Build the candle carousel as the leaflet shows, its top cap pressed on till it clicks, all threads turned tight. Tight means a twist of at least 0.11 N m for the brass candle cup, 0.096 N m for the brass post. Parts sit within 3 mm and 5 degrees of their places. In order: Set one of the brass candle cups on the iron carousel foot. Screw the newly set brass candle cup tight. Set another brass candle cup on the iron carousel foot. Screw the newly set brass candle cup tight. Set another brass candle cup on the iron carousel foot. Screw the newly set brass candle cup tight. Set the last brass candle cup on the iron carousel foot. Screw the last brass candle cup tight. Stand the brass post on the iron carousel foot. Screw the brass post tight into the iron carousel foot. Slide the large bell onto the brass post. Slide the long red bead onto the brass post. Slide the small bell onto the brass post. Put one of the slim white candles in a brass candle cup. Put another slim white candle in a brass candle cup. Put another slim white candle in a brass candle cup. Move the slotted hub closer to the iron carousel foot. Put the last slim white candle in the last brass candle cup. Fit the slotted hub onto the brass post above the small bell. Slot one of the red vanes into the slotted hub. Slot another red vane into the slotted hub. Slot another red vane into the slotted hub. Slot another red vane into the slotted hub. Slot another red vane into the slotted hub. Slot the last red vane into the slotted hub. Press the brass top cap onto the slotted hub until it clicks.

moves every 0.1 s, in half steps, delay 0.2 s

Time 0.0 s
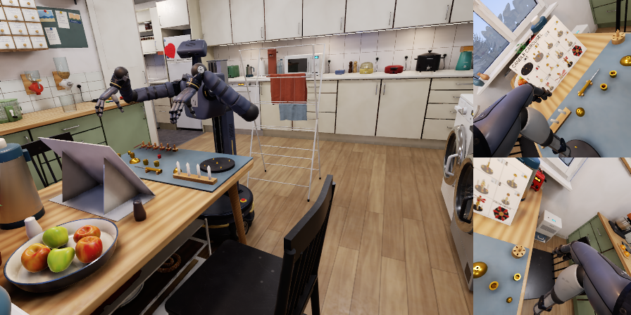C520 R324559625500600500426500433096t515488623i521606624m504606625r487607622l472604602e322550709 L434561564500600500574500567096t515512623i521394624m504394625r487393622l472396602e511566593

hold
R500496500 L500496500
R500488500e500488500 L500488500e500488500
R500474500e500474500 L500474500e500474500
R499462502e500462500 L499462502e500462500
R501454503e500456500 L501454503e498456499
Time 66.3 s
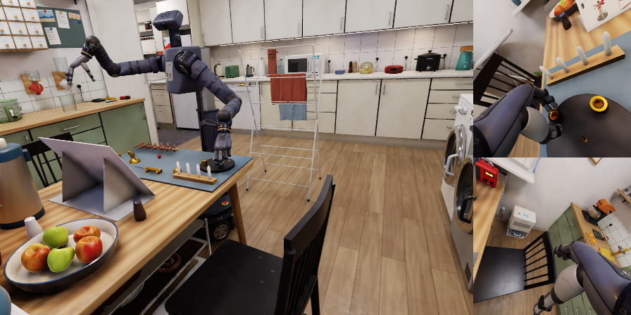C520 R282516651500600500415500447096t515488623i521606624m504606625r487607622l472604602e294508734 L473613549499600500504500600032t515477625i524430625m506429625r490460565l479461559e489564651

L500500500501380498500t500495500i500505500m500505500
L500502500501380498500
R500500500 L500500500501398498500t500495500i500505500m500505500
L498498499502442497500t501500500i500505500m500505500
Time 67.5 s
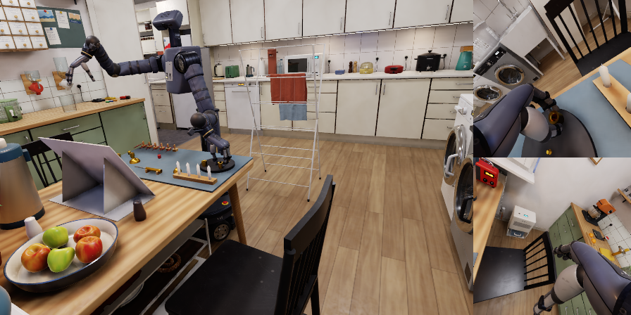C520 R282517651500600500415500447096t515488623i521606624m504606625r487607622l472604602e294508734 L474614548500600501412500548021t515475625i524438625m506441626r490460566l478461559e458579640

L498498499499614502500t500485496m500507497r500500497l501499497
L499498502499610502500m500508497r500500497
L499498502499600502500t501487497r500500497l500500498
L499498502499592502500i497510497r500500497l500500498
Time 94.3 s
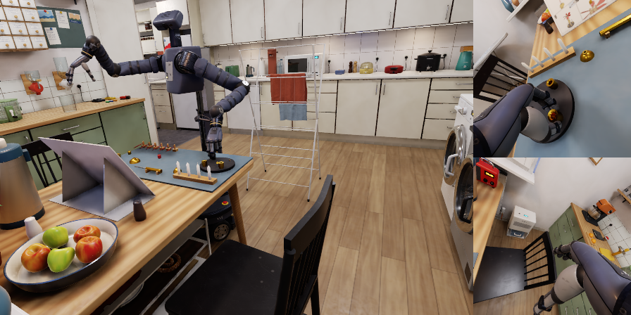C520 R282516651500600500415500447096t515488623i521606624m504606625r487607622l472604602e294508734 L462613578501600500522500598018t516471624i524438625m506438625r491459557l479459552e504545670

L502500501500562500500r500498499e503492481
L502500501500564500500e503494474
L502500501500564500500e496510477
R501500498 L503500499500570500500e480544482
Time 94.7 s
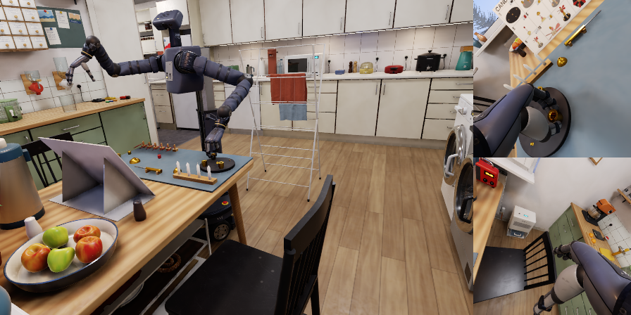C520 R282517651500600500415500447096t515488623i521606624m504606625r487607622l472604602e294508734 L462613578501600500562500578018t515470624i525438625m506438625r490458556l478459551e509535663

L503498499502584501500e463574472
L502500501502598501500e452580450
L502500501502610501500e465544419
L502498501502606501500t500492498i498507498m500504498
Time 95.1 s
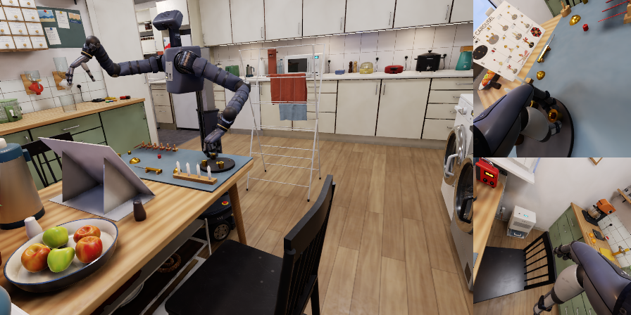C520 R282517651500600500415500447096t515488623i521606624m504606625r487607622l472604602e294508734 L462613578501600500594500533018t515470624i525438625m506438625r490457556l478459551e506543658

L502498501500562500500t500498500i500502500m500501500
L502498501500506500500t500501500i500499500m500499500
R500498504 L502500501500444500500t500502500i500498500m500498500
R500498504 L499500502501402498500t500503500i500497500m500497500
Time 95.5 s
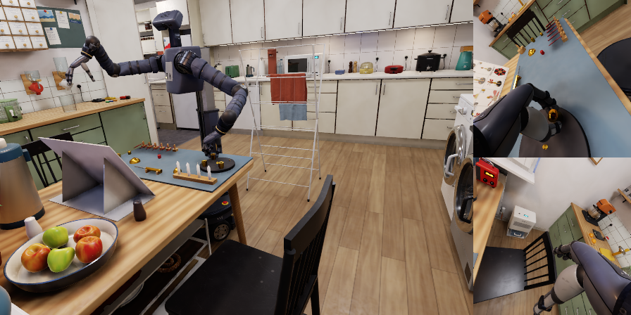C520 R282517650500600500415500447096t515488623i521606624m504606625r487607622l472604602e294508734 L462613578500600500597500476019t515471624i525437626m506437625r490457556l478459551e501548643

L499500502500384500500t500504500i500495500m500496500
L500498500498382499500i500494500m500495500r500501502l501502503e476534610
L501498498498382499500i499496500r500502506l500502505e454548603
L497498498497384501500r500501504l500501504e430564589
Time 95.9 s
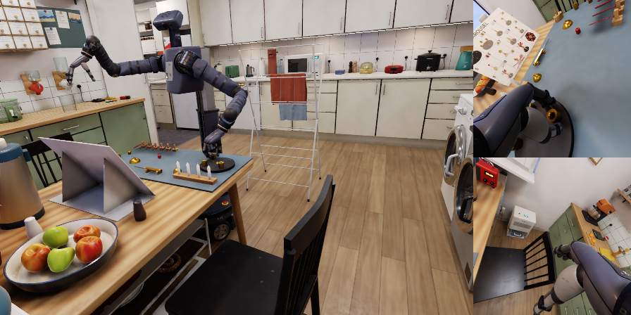C520 R282516651500600500415500447096t515488623i521606624m504606625r487607622l472604602e294508734 L462614578500600501590499543028t515475624i525432626m506433625r490457556l478459551e501552659

L497498498497384501500r500503504l500501505e401580575
L497498496497386501500r500502504
L498498499498386499500l501500504e366584527
L498498499499388497500l501500502e402558500
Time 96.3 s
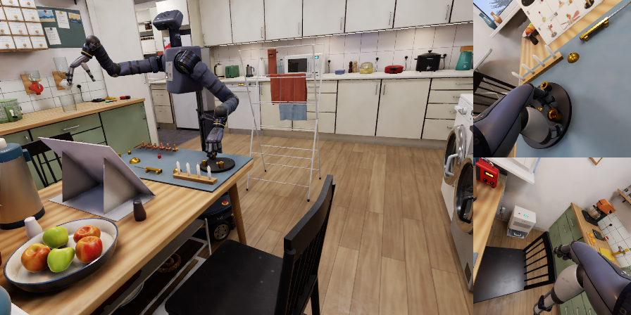C520 R282516651500600500415500447096t515488623i521606624m504606625r487607622l472604602e294508734 L462614578499600501518499598032t515476624i524430626m506429625r490461563l478461558e480569680

R500500500 L498498499499386497500r500499501e436538476
L501498498499384497500r500499501e468526446
L500498496498380499500r500499501e493518418
L500496496499380497500t500499500i500503500m500502500e478520403
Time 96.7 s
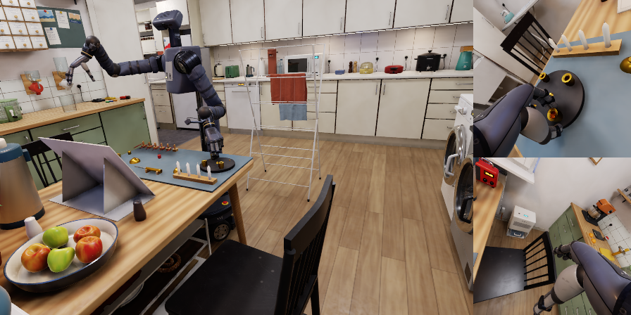C520 R282517651500600500415500447096t515488623i521606624m504606625r487607622l472604602e294508734 L462614579499600501449499586032t515476624i524430626m506429625r490460565l479461559e466577679

L502496497499380497500t500495500i500506500m500505500r500500501
L499498497501380498500i500506500e400528404
L496498500501414498500t500499500i500507500m500505500
L498496499501462498500t501502500i500507500m500505500
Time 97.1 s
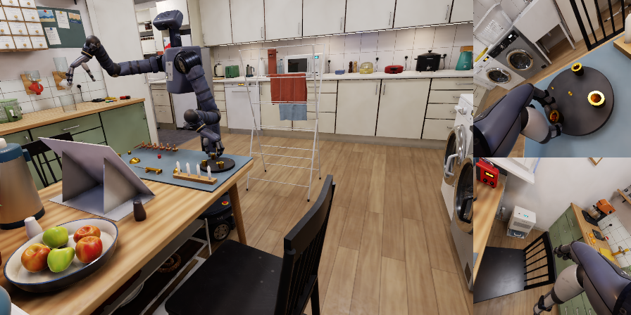C520 R282516651500600500415500447096t515488623i521606624m504606625r487607622l472604602e294508734 L462614578499600500400499506025t514474624i524435626m506433625r490460566l479461560e453584657

Li500502499m500505500
Lm500505500
L498500499500534500500m500505500
L498500499500582500500m500503500
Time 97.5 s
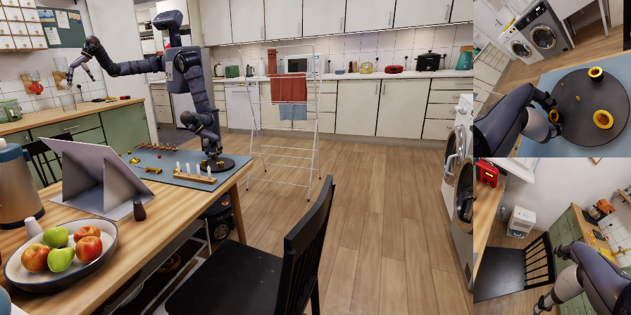C520 R282516651500600500415500447096t515488623i521606624m504606625r487607622l472604602e294508734 L462613578500600500401500489022t515475624i524438626m506438626r490460566l479461560e449584653

L500500500500612500500t500494499i499503499m500503498r500500499e608468585
L500500500499620502500t501488498i499505499m500505497r500500497l500500498
L498500499499620502500t501485496i499508498m500506496e629430572
L498498499499620502500r500500497l501500497
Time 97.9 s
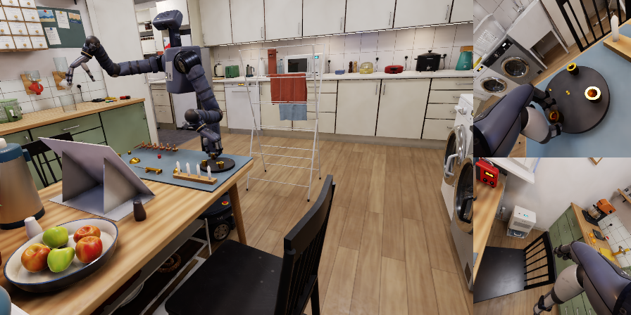C520 R282517651500600500415500447096t515488623i521606624m504606625r487607622l472604602e294508734 L462614578501600501412500547020t515474624i524437625m506440625r490460566l479461560e462581664

L497498501499620502500t500487497i499509498m500506498r500500497e637386530
L497498501499620502500m500507498r500500497l501499497
L497498501499602502500r500500497
L499500502499578502500e587374450
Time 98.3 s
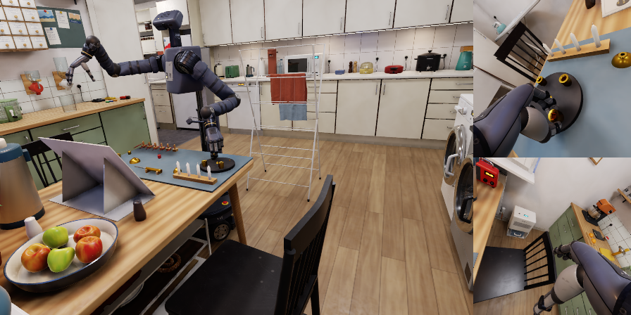C520 R282516651500600500415500447096t515488623i521606624m504606625r487607622l472604602e294508734 L462613578501600500492500600017t515471624i524438626m506440625r490460561l479461556e497555673

L499500502501566503500i498510497r500499497l500500498e557404451
L498500503502562501500e526450469
L500500504502560501500e508484482
L501500503502562501500t502488497i498509497m500507497r499499498l500499498e503494479
